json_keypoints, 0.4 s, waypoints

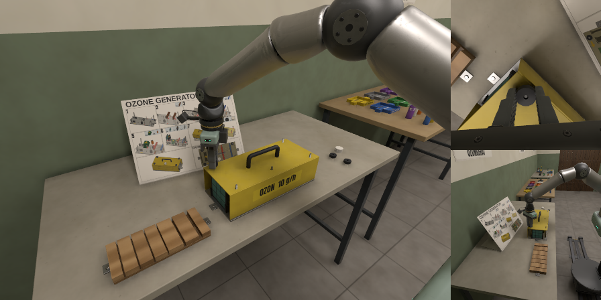R 662 196 118, 0 0 -100, 77 -64 0, 25. Base. Camera 129 468 511, 74 -44 -51, -52 -85 -1
{"arm": {"points": [661.6, 195.6, 238.4, 644.4, 210.1, 118.4, 679.0, 181.5, 118.4]}, "base": [0.0, 0.0, 0.000]}

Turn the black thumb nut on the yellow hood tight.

{"arm": {"points": [661.7, 195.6, 237.0, 638.6, 213.4, 117.0, 684.6, 178.1, 117.0]}, "base": [0.0, -0.1, 0.000]}
